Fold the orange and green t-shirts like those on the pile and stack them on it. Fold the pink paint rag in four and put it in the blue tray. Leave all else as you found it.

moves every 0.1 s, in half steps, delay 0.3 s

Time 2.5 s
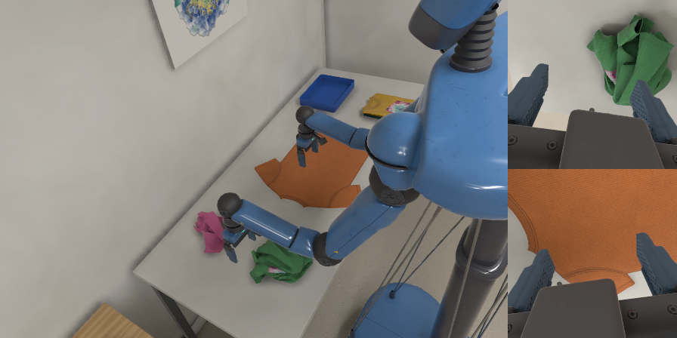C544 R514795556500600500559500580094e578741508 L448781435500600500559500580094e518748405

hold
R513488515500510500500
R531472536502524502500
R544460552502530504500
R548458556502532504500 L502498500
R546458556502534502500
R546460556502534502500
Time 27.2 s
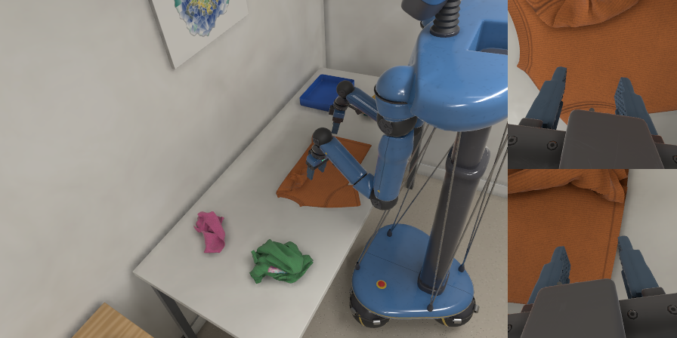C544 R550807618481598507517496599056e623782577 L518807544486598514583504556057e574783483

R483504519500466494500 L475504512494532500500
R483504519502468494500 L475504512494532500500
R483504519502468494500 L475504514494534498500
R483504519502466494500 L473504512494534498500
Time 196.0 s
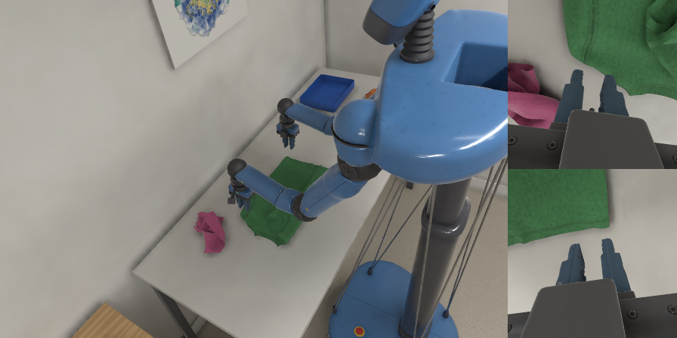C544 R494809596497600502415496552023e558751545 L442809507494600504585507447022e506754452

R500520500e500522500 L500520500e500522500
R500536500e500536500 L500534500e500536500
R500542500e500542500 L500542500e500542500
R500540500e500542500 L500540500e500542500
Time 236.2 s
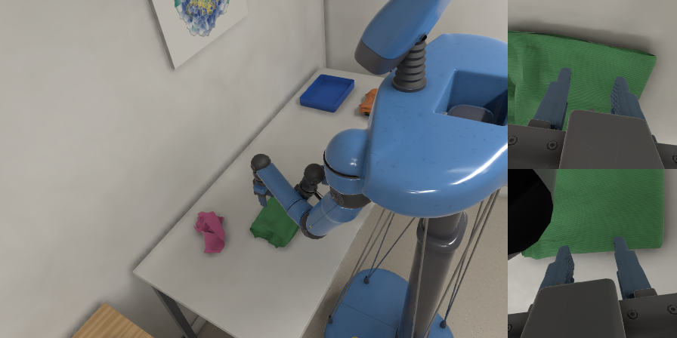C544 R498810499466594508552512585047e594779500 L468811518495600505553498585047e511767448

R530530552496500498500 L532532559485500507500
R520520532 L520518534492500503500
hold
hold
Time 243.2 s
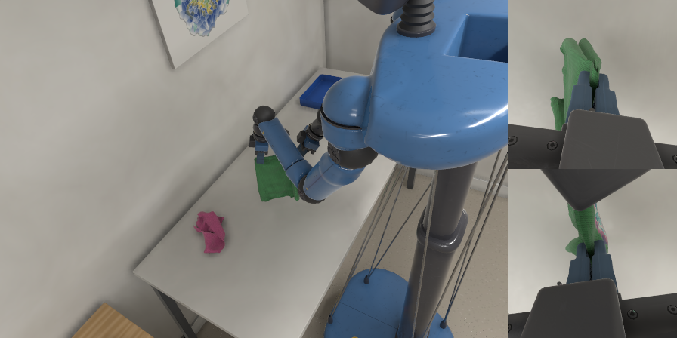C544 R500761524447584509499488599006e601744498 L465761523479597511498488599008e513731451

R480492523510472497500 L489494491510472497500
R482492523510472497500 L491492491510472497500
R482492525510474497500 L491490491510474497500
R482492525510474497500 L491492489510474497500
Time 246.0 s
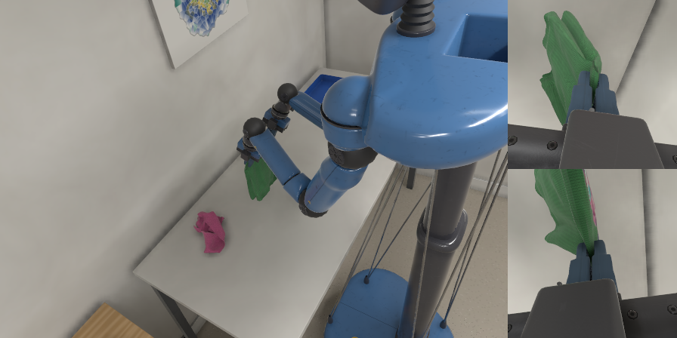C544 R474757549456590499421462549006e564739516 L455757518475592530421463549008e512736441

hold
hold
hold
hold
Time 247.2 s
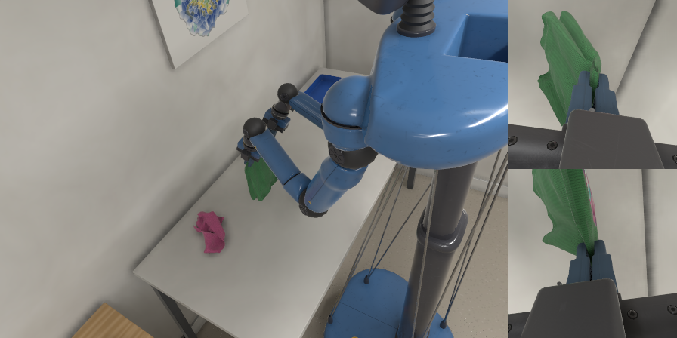C544 R474757549456590499421462549006e564739516 L455757518475592530421463549008e512736441

B499493500
B499489500
R504498504500498500500 B499485500
B498481500
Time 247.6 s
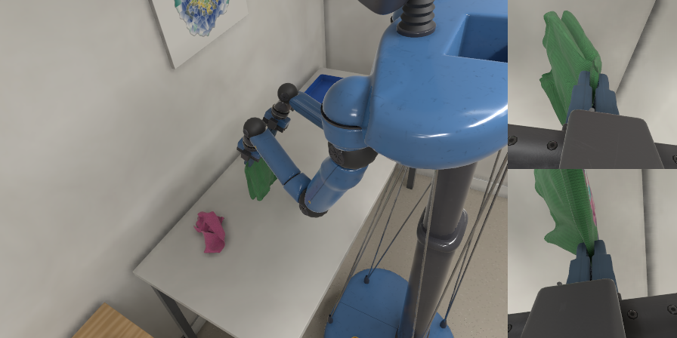C544 R474757549456590499421462549006e564739517 L455757518475592530421463549008e513736442

B497477500
B497474500
B498471500
R502500500 B497467500
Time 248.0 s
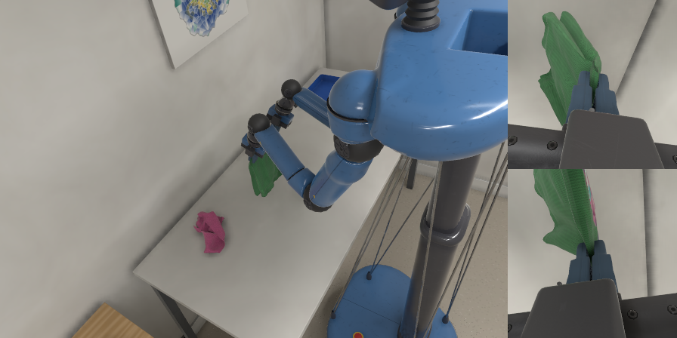C544 R480757556456590498421463549006e569739523 L461757525475592530421463549008e518736448

B497464501
B496461501
B496459500
B496456500
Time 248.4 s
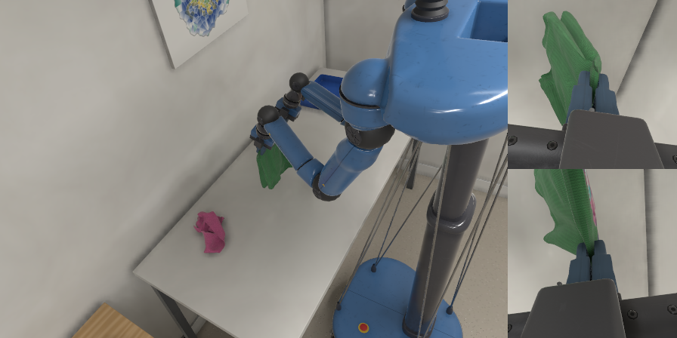C544 R488757567456590498421463548006e578739535 L469757536475592530421463549008e527736460

B496453500
B495451500
B495449500
B495447500
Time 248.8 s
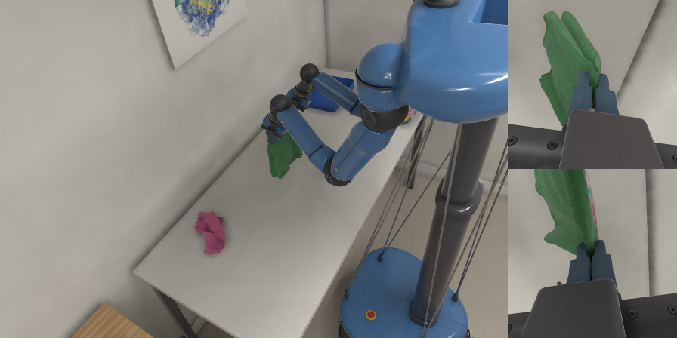C544 R500757583456590498421463548006e590739550 L481757552475592530421463549008e539736475

B495445500
B495444500
B495443501
B495442501
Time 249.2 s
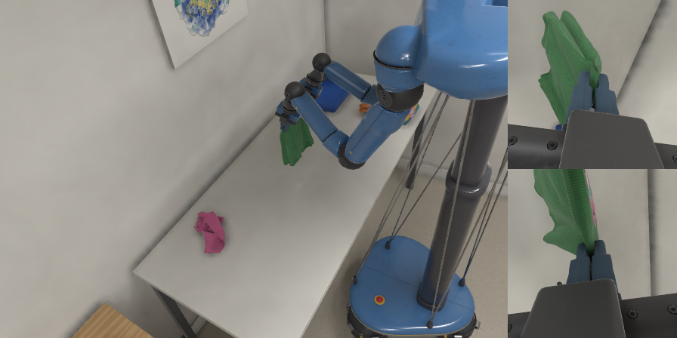C544 R515757602456590498421463548006e604739569 L496757571475592530421463549008e553736494

B495441500
B494441500
B494441500
B494441500
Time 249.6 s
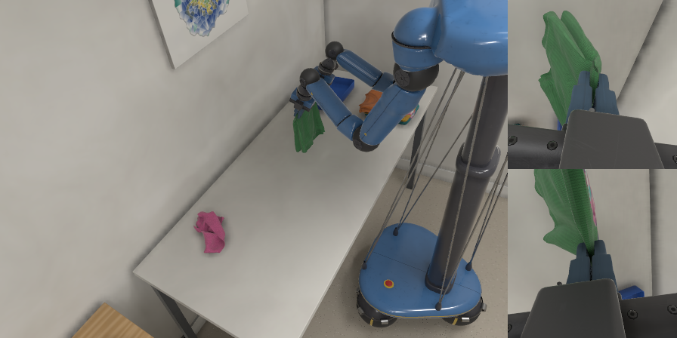C544 R530757622456590498421463548006e620739590 L511757591475592530421463549008e569736515

B495441500
B495442500
B495443500
B495444500
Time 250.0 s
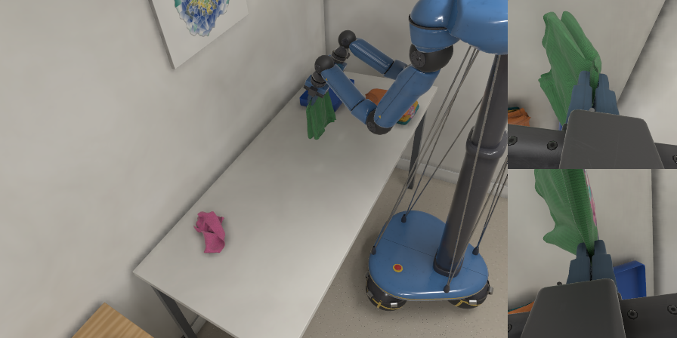C544 R547757643456590498421462548006e636739611 L528757612475592530421463549008e585736536

B495445501
B495447501
B495449500
B495450500
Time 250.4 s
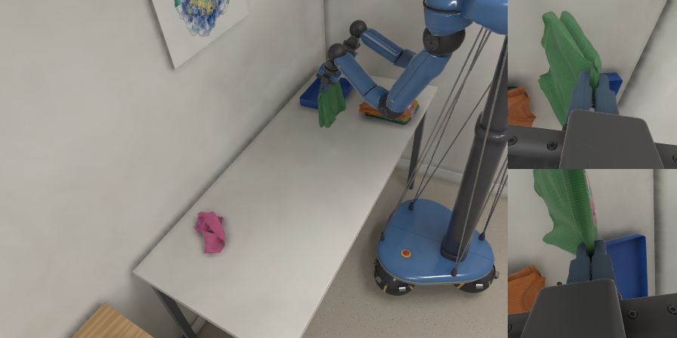C544 R562757663456590498421463548006e651739631 L543757633475592529421463549008e600736556

B495453500
B496456500
B496458500
B497461500
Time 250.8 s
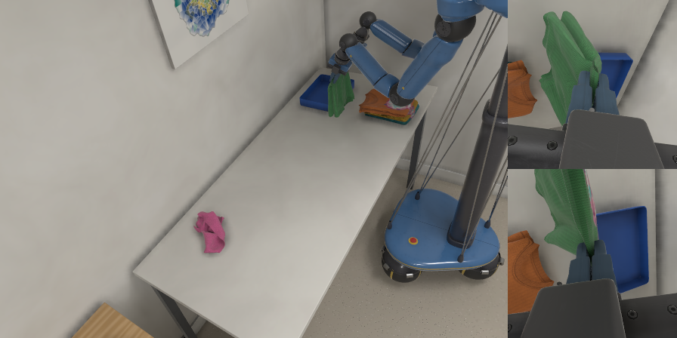C544 R575757681456590498421463548006e665739648 L557757650475592529421463549008e614736574

B497464500
B497468500
B497471500
B497474500
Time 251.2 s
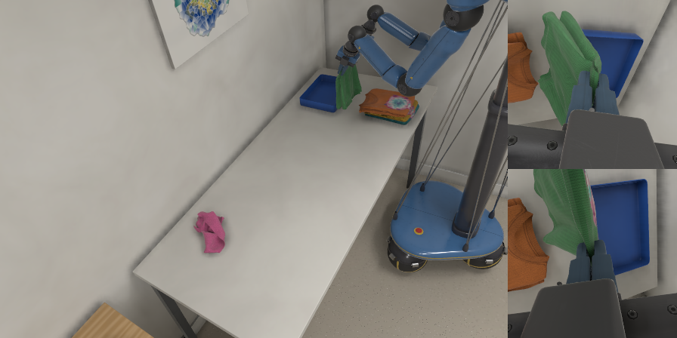C544 R586757695456590498421463548006e676739663 L567757664475592529421463549008e625736588

B498478500
B498482500
B499485500
B499488501
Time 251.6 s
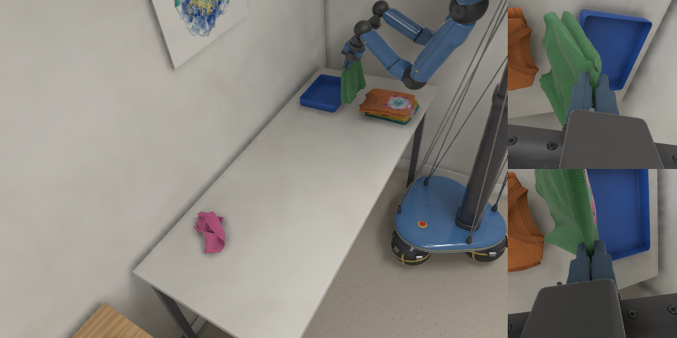C544 R593757705456590498421463548006e683739672 L574757674475592529421463549008e632736597

B499493501
B500497500
hold
hold
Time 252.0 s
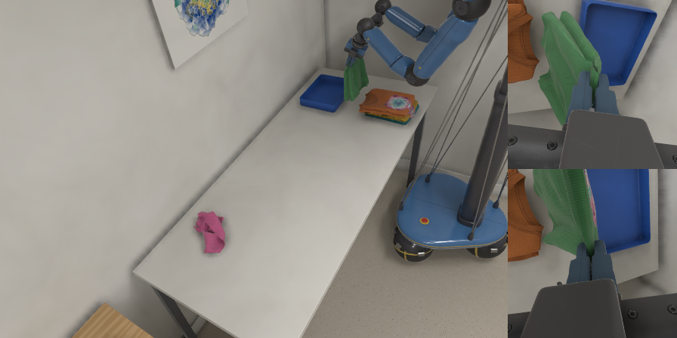C544 R596757709456590498421463548006e686739676 L577757678475592529421463548008e635736601

hold
hold
hold
hold
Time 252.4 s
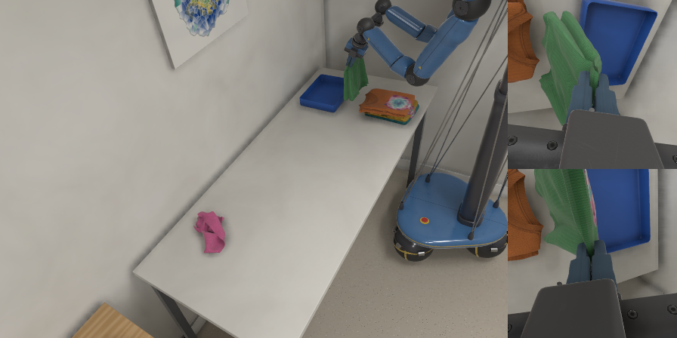C544 R596757708456590498421463548006e686739676 L577757678475592530421463548008e635736601

hold
hold
hold
hold
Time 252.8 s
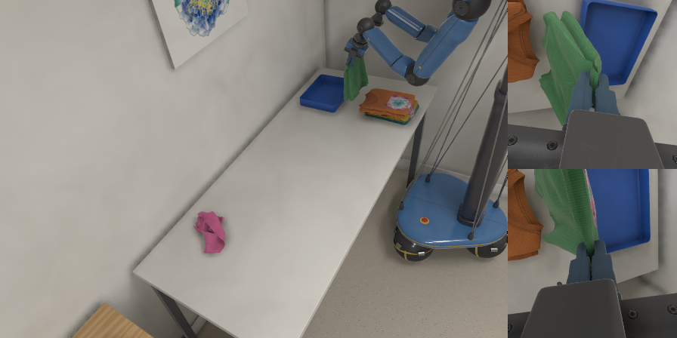C544 R596757709456590498421463548006e686739676 L577757678475592529421463548008e635736601

hold
hold
hold
hold
R495526508 L495526508
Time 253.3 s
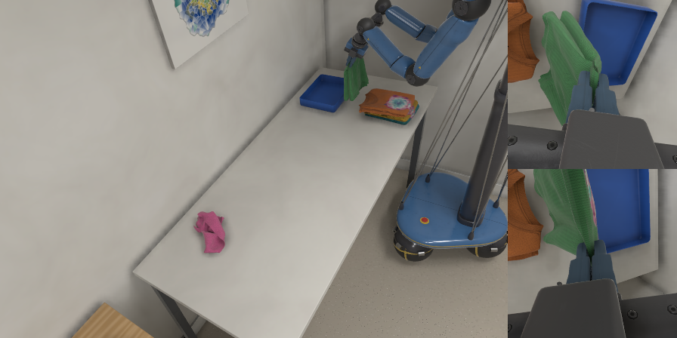C544 R596757709456590498421463548006e686739676 L577757678475592530421463548008e635736601

R493552514502502500500 L491550515502502500500
R497558512 L493556514
R502552506 L500552506
R510544499 L508544499
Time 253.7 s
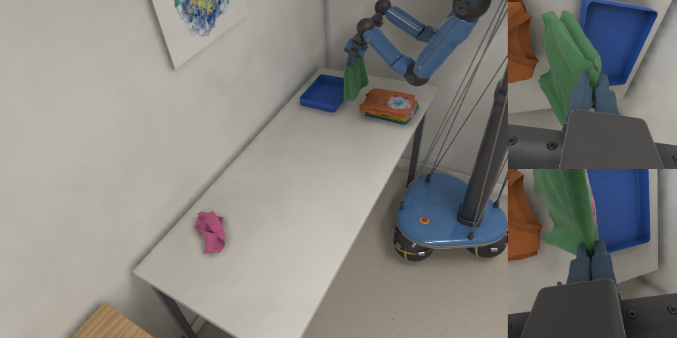C544 R596761710456590498421462548006e687739676 L577761679475592529421463549008e635736601

R517536493 L517534491
R527522484 L529522484502498502500
R538510477 L538510477
R542504475502500502500 L540504475502500502500
